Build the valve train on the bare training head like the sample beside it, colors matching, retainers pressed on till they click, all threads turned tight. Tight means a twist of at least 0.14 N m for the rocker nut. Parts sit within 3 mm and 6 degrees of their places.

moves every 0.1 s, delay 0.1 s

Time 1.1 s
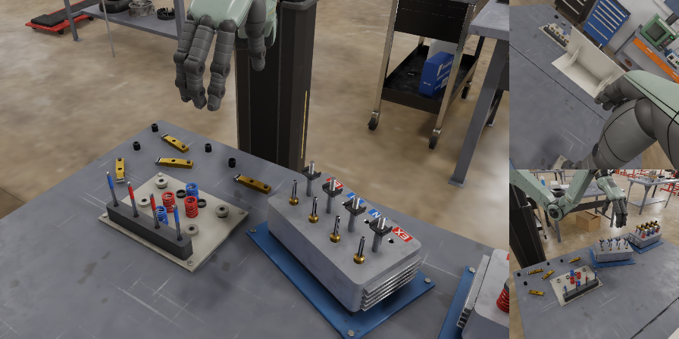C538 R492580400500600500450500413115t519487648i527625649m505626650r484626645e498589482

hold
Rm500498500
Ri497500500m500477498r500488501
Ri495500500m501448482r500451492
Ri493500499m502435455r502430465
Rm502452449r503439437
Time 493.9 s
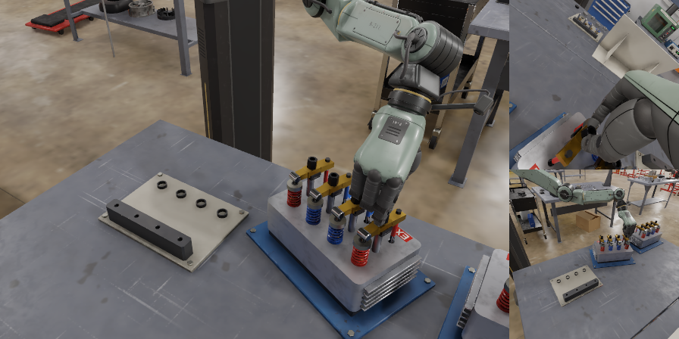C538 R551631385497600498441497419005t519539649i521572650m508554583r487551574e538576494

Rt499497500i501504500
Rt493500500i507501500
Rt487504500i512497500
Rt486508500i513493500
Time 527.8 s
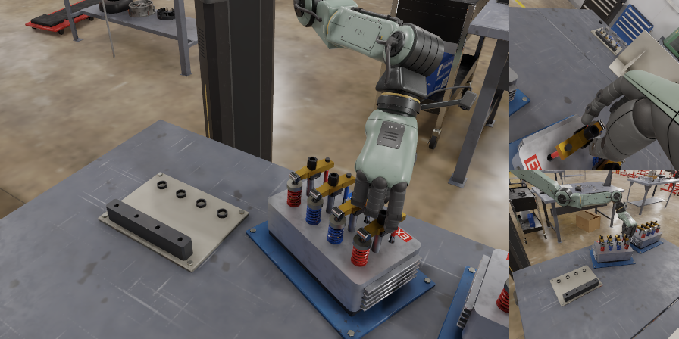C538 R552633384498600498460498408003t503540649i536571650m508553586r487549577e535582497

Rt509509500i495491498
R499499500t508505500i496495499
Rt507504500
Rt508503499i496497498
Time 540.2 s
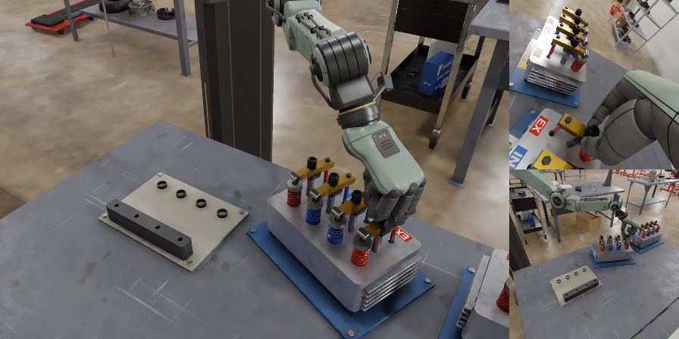C538 R552634384498600498553499415005t519538648i521571650m508553577r487551568e520581493

R500502500500515500500
R500502500500515500500
R500502500500515500500
R500502501499515500500
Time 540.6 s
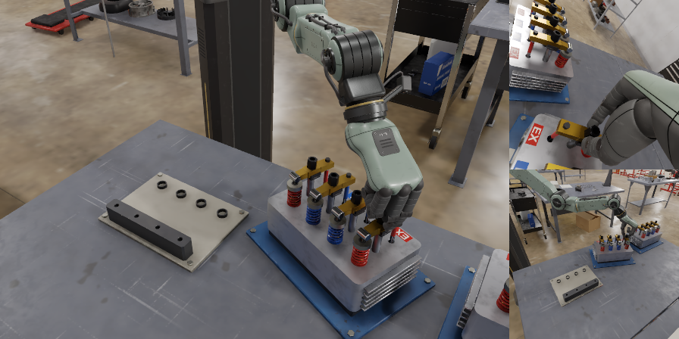C538 R552634384499600499533499405004t518538648i522569650m508553577r487551568e523584496

R500502501499516501500
R500502500500516501500
R499503500500515500500t505510497i501490496m500501499r500501500
R500503500500515500500
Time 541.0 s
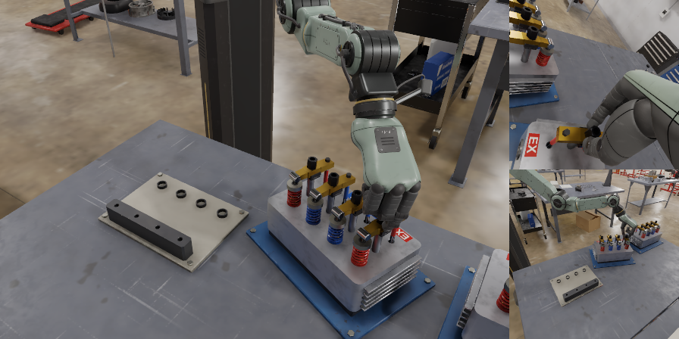C538 R552634384498600498510498401004t516538648i522569650m508553577r487551568e526586498

R500502500500516500500
R500502500500516500500t507510498i501492498
R500502500500516501500
R500500500500495500500t510511498
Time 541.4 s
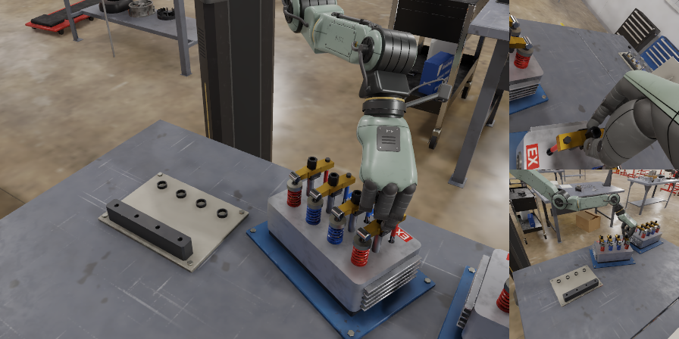C538 R552634384499600498487498401005t514537648i522568650m508554576r487552568e529586498

hold
hold
hold
hold
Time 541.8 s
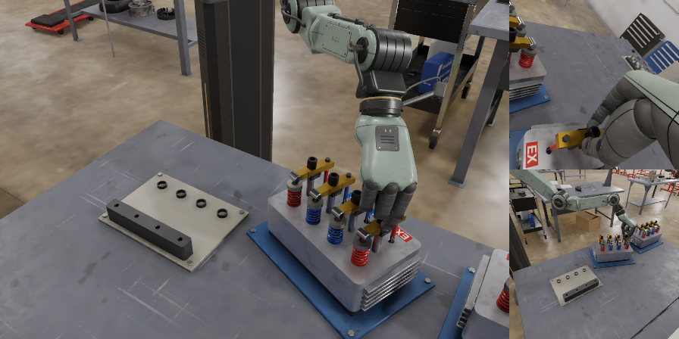C538 R552634384499600498495498400005t517537648i522568650m508554576r487552568e529586498

R501500500500500500500t505507498i501495498
Rt501501500i500499500
Rt500499500i500501500
hold
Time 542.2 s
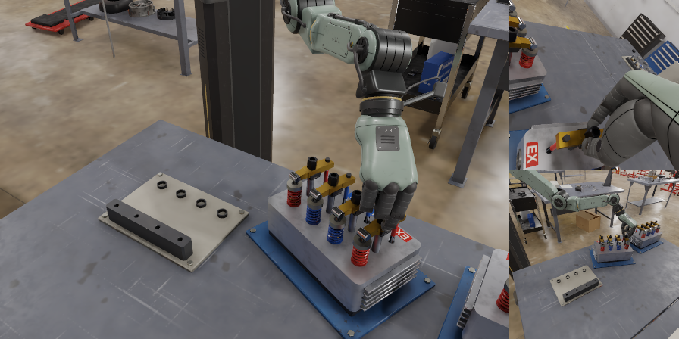C538 R552633384499600498495498400006t517536648i522569650m508554576r487552568e529586499

Rt501499500i500501500
Rt501499500i500501500
Rt501496500i499504500
Rt502492500i498512499m500500502r500498505
Rt503488500i498516499m500498508r500499506
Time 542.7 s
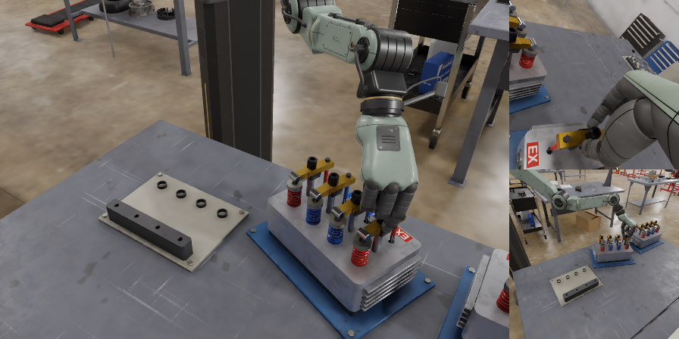C538 R552633384499600498495498400009t517534648i522571650m508554576r487552568e529586498

Rt502492500i498511500m500499506r500499506
R500500500t501498500i499504500m499499509r500499506
Rt500502500m499500507r500499505
Rt500504500i500499500m500500503r500499505
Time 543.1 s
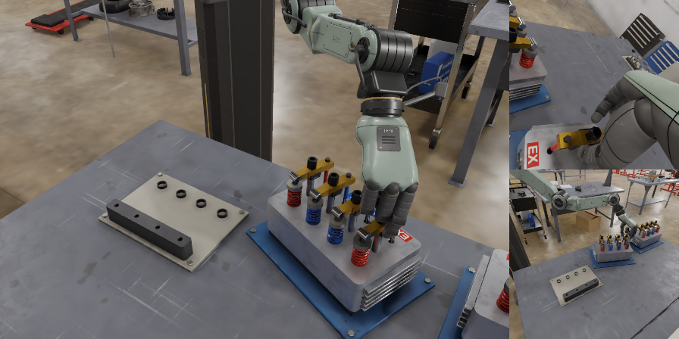C538 R552634384499600498495498400026t519524648i520585650m508553583r487550575e529586498

Rm500500503
Rm500500502
hold
hold
R500500500500497500500
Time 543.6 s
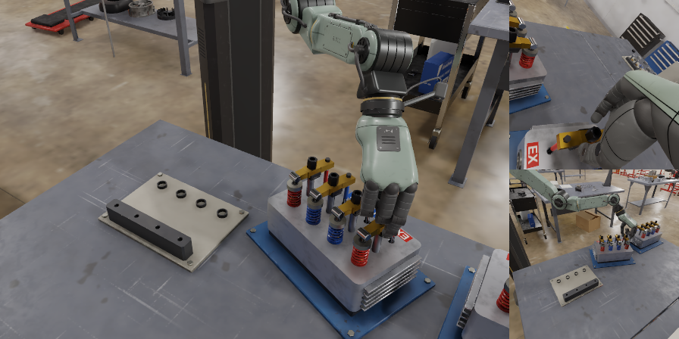C538 R552634384499600498495498400021t519528648i520585650m508552589r487549580e529586498

R499500500500491500500
R499500500500486500500
R499500500500484500500
R499500499501484500500
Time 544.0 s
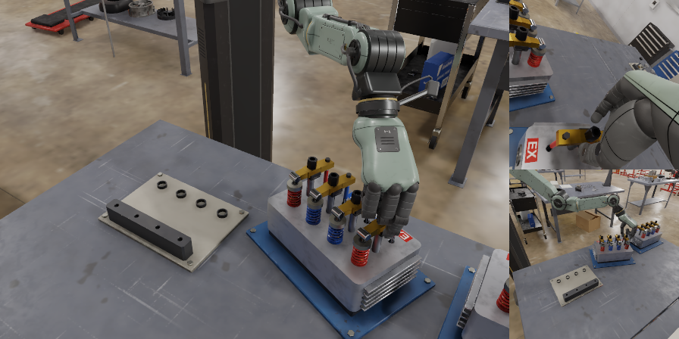C538 R552634384499600498507498400021t519528648i520585650m508552589r487549580e527587498

R499499499501484500500
R500499500500484500500
R499500500500485500500
R499500500501484500500
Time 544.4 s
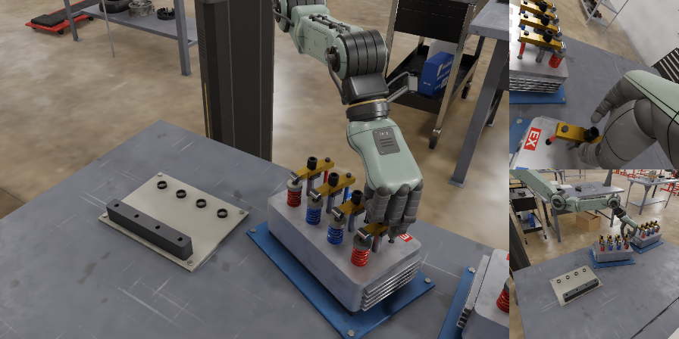C538 R552633384499600498532499405021t519528648i520585650m508552589r487549580e523585496

R500500500501483500500
R499500499500483500500
R500500500500485500500
R500499500500492500500
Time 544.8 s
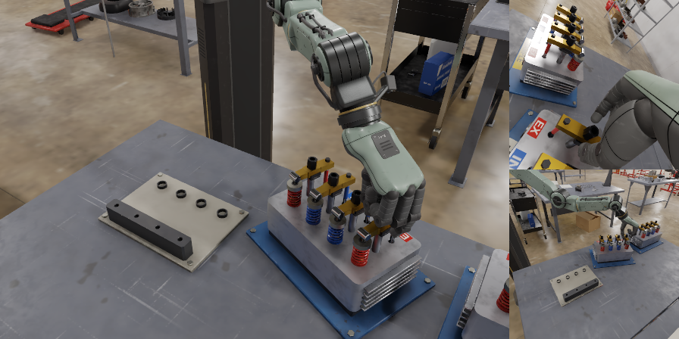C538 R552634383499600499555500416021t519528648i520585650m508552589r487549580e520580492

hold
hold
hold
hold
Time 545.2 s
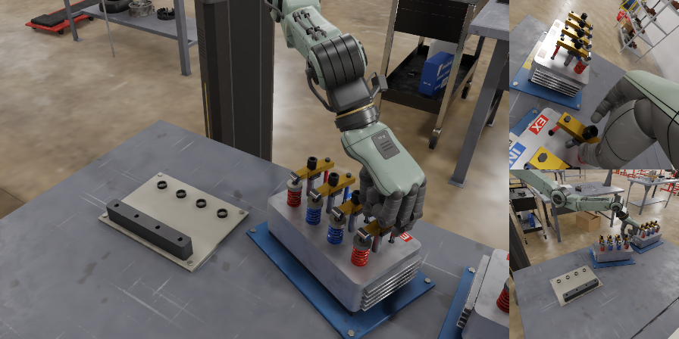C538 R552634383499600498561500420021t519528648i520585650m508552589r487549580e519578491

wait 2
R500500501t500501500i500498500
Rt500504500i500496500
hold
Ri500496500
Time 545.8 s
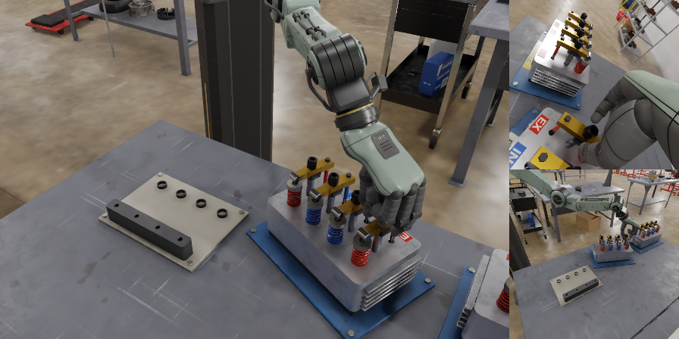C538 R552634384499600498560500420020t519529648i520584650m508552589r487549580e519578491

Rt500503500i500496500
Rt500503500i500496500
Rt500503500i501495500
Rt500503500i501495500m500500501
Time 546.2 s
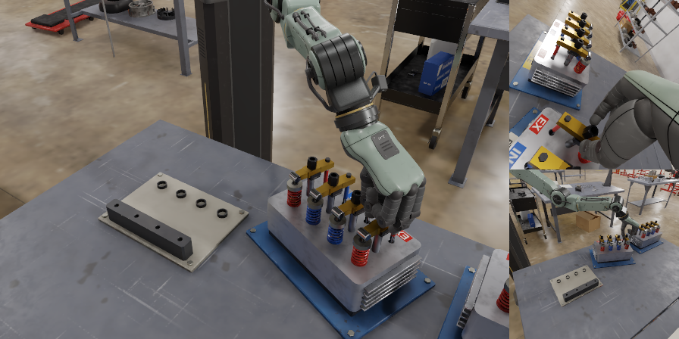C538 R552634384499600498560500420013t519533648i520579650m508552589r487549580e519578491

Rt500503500i501495500
Rt500503500i500496500
Rt500498500i500496500
Rt500498500i500496500
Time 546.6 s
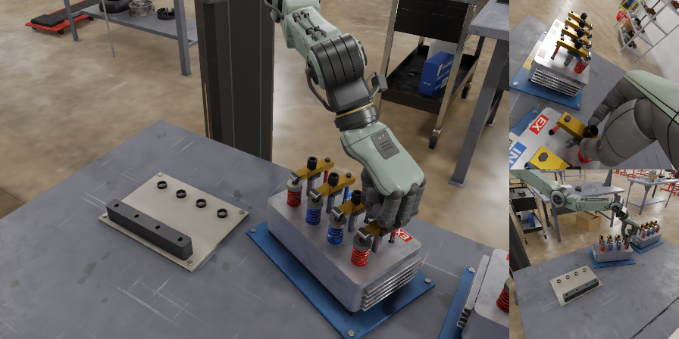C538 R552634384499600498560500420008t520535649i521573650m508552590r487549580e519578491

Ri501495500
Rt500501500i500499500
Rt500506499i500496498m500500499r500500499
R500501500t501508498i501494497m500499496r500500496
R500502500t501505499i501496499
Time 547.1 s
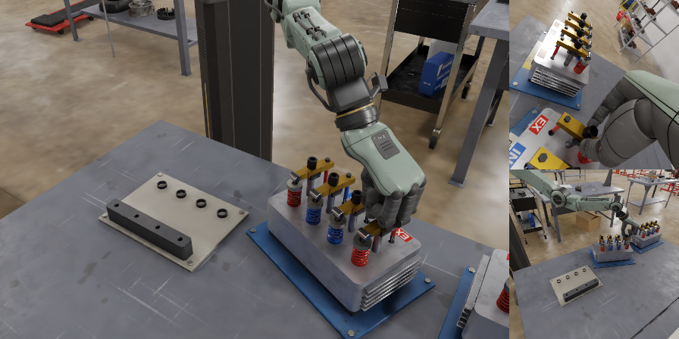C538 R552634384499600498560500420007t519535649i521570650m508552590r487549580e519578491

Rt500505499m500500496r500500496
R500502500i500496499m500500496r500500497
Rt500506499i500495498m500500496r500500497
Rt501507499i501494498m500500496r500500497
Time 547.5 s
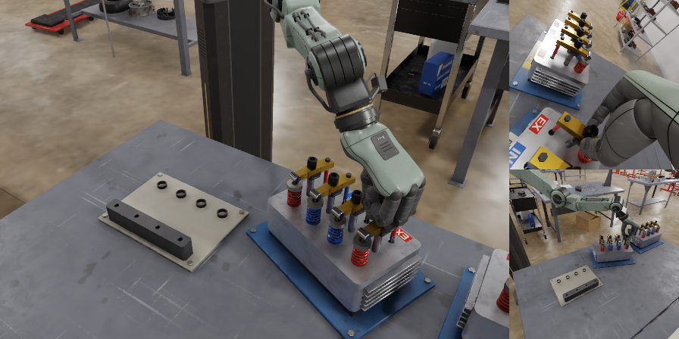C538 R552634383499600498560499420006t519536648i521570650m508552584r487549574e519578491

Rt501508498i501493498m500500496r500501497
R500502501t501509498i501492498m500500496r500501497
Rt501511497i501491497m500500497r500501497
Rm500501497r500501497
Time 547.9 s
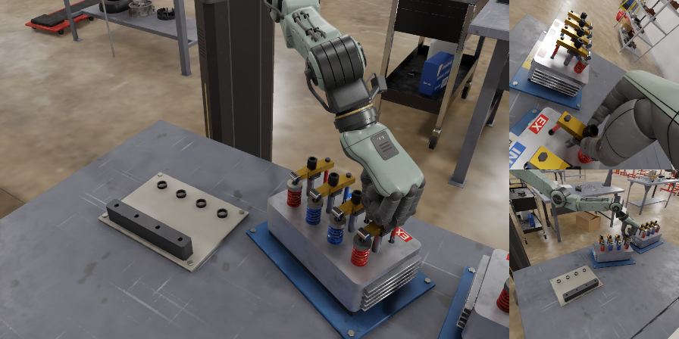C538 R552634383499600498560499420005t519536648i522569650m508552579r487550570e519578491

hold
Rm500501498r500501498
R501503500m500501499
hold
R501502501
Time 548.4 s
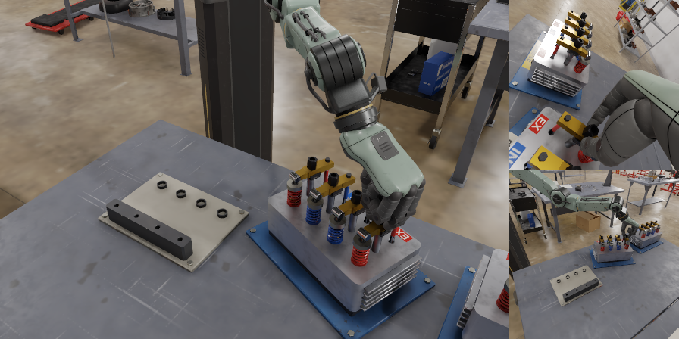C538 R552634383499600498560499420005t519537648i522569649m508553576r487551567e519578491

hold
hold
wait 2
R500503500
hold
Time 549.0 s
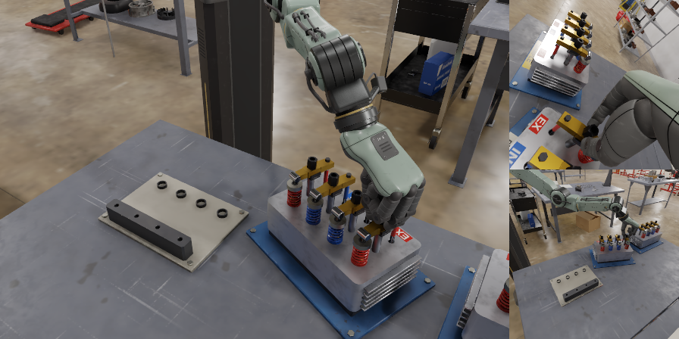C538 R552634383499600498560499420006t519537648i522569649m508554576r487551567e519578491

hold
R501502501501501500500
R501503501501505500500
R501503501500509500500
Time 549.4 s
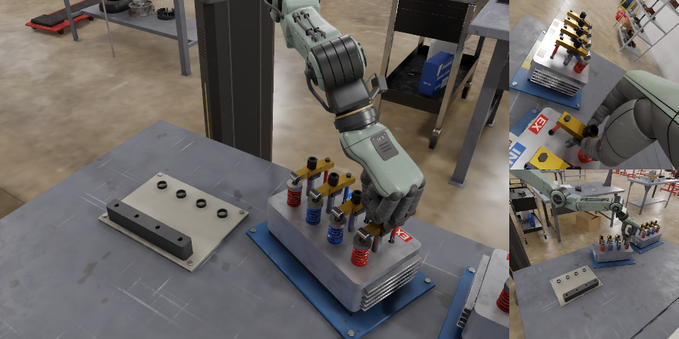C538 R551634383499600499559500419006t519537648i522569649m508554576r487551567e519578491

R500502501500510500500
R500503501500510500500
R501503500500511500500
R501502501500511500500
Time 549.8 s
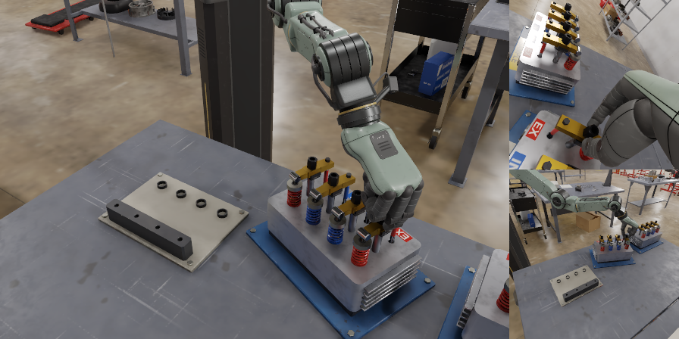C538 R551634383499600498546499411005t517537648i522569649m508554576r487551567e521582494

R500503501500511500500
R500503500500511500500t505511498
R501503501500511500500
R501503501500511500500
